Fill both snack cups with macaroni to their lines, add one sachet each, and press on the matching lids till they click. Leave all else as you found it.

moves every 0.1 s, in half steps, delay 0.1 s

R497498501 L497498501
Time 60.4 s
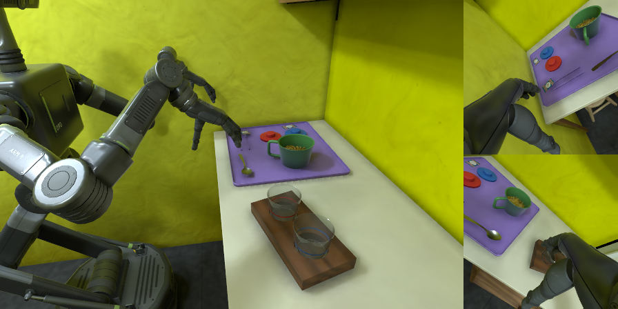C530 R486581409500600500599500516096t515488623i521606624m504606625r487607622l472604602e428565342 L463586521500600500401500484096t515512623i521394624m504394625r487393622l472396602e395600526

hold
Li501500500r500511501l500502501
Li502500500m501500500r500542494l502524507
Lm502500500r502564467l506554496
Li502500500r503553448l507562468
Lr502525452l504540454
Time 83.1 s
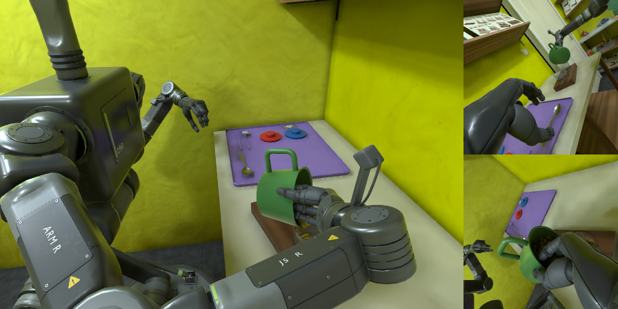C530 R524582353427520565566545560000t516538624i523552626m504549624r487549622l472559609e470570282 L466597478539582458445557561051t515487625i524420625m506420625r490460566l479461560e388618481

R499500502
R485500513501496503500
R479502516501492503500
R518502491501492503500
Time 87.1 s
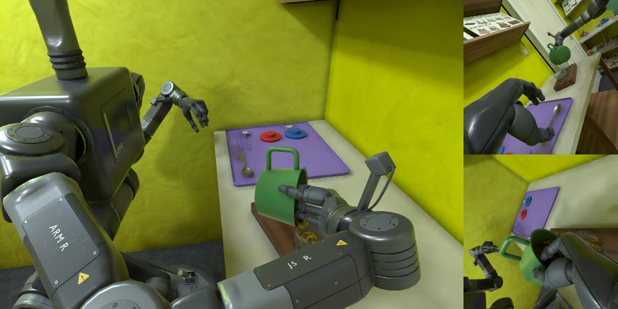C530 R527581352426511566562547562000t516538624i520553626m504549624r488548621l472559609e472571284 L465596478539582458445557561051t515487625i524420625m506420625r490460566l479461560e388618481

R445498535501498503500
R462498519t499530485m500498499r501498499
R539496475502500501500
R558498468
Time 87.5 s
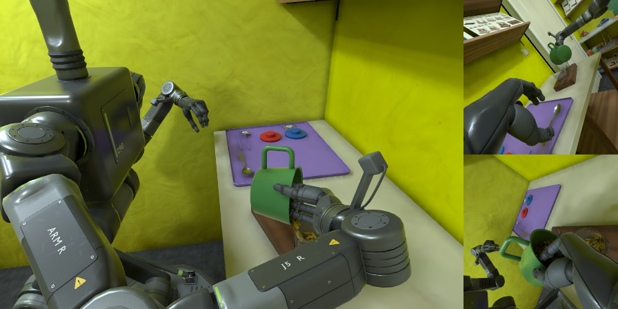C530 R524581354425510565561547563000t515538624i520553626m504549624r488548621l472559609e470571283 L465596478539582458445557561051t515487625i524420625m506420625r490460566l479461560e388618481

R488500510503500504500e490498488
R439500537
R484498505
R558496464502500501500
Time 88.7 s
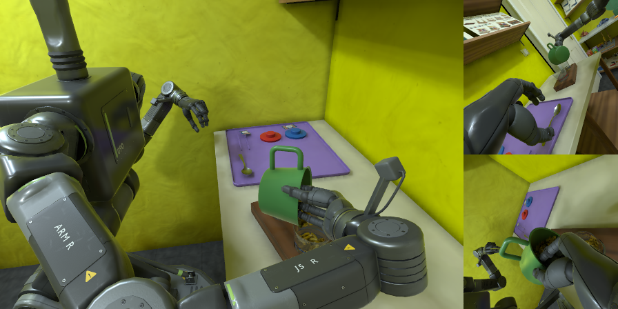C530 R527581353425507566560548564000t515539624i520553626m504549624r488549621l472559609e473571285 L466597478539582458445557561051t515487625i524420625m506420625r490460566l479461560e388618481

hold
R500498500
hold
hold
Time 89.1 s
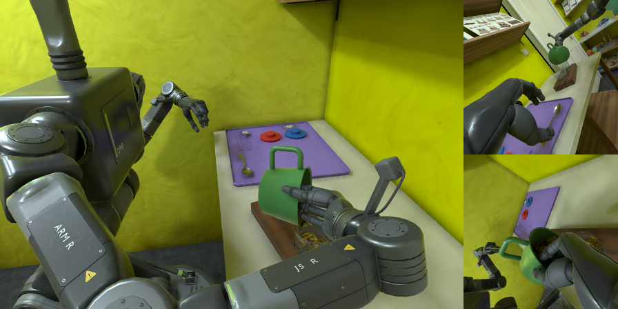C530 R527581353425507566560548564000t515539624i520553626m504549624r488549621l472559609e473571285 L466597478539582458445557561051t515487625i524420625m506420625r490460566l479461560e388618481

hold
Rt500529486m501496498r500497499
hold
hold
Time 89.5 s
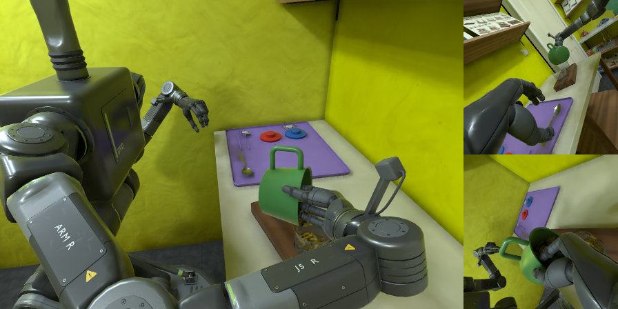C530 R527581353425507566560548564000t515539624i520553626m504549624r488549622l472559609e473571285 L466597478539582458445557561051t515487625i524420625m506420625r490460566l479461560e388618481

hold
hold
hold
hold
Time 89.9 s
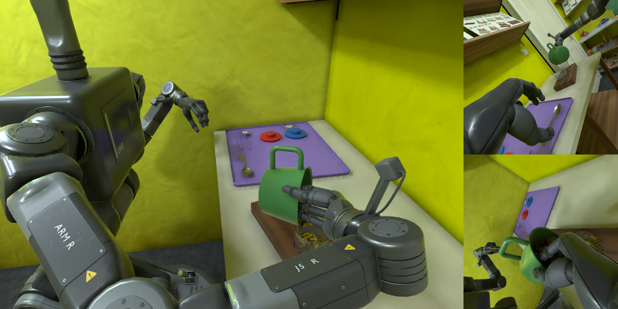C530 R527581353425507566560548564000t515539624i520553626m505549624r488549622l472559609e473571285 L466597478539582458445557561051t515487625i524420625m506420625r490460566l479461560e388618481

hold
R482500509
R474502512502500501500
R515502487
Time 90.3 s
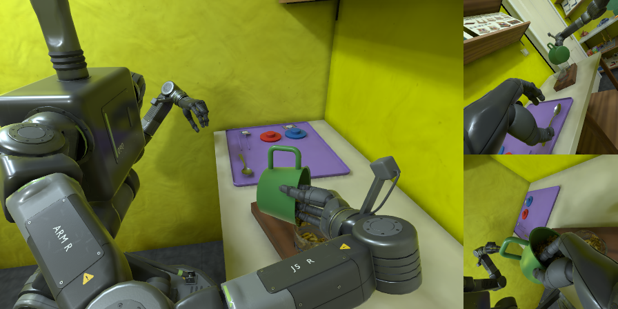C530 R524581354425507566560548564000t515539624i520553626m505549624r488549622l472559609e472571284 L466597478539582458445557561051t515487625i524420625m506420625r490460566l479461560e388618481

R556498467
R516498495501500503500i499477489m500497499r501496498e512492508
R445500535
R456498521
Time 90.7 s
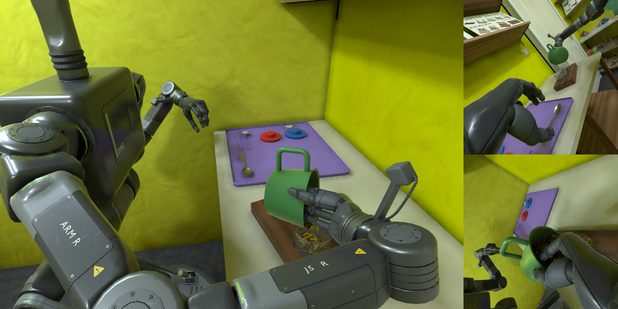C530 R527581353425506566560548564000t515539624i520553626m505549624r488549622l472559609e474571287 L466597478538582458445557561051t515487625i524420625m506420625r490460566l479461560e388618481

R529496478502500501500
R562498464
R508502502
R454500531
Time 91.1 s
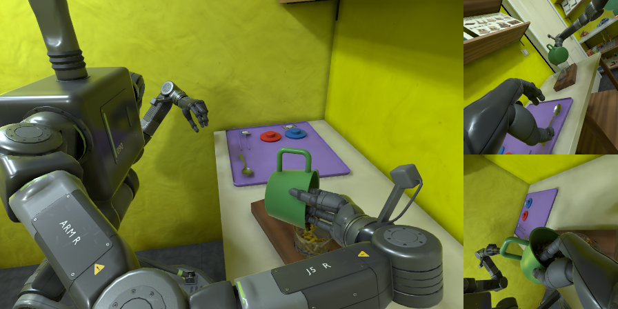C530 R529581352425505566560548564000t515539624i520553626m505549624r488549621l472559609e474571287 L466597478538582458445557561051t515487625i524420625m506420625r490460566l479461560e388618481

R465496516i499477488r500498499
R504494493
R518498491
hold
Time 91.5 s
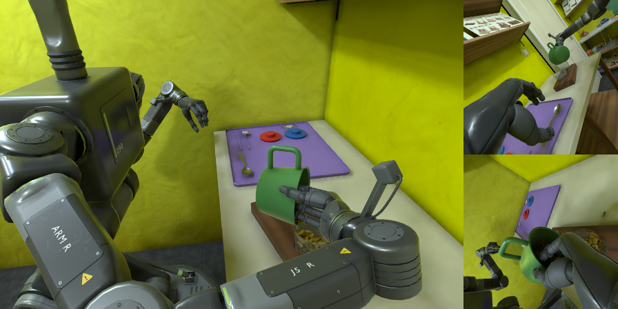C530 R526581353425505566560548564000t515538624i521553626m505549624r488550622l472559609e472572285 L465596478539582458445557561051t515487625i524420625m506420625r490460566l479461560e388618481

R503500499
hold
hold
hold
